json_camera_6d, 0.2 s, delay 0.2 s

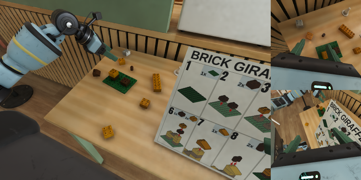R 204 33 183, -64 -2 77, 63 -59 51, 110. L -107 -163 584, 57 27 77, 46 68 -58, 72. Base. Camera 436, 0 -65 -76
{"right": {"position": [0.204, 0.033, 0.183], "rotation": [-0.443, -0.809, -0.388, 0.630, -0.588, 0.507], "gripper": 0.110}, "left": {"position": [-0.107, -0.163, 0.584], "rotation": [0.680, -0.683, -0.266, 0.456, 0.679, -0.575], "gripper": 0.072}, "base": [0.000, 0.000, 0.000]}

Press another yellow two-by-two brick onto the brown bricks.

{"right": {"position": [0.204, 0.033, 0.183], "rotation": [-0.442, -0.809, -0.388, 0.630, -0.588, 0.507], "gripper": 0.110}, "left": {"position": [-0.095, -0.182, 0.632], "rotation": [0.736, -0.584, -0.341, 0.296, 0.732, -0.614], "gripper": 0.072}, "base": [0.000, 0.000, 0.000]}
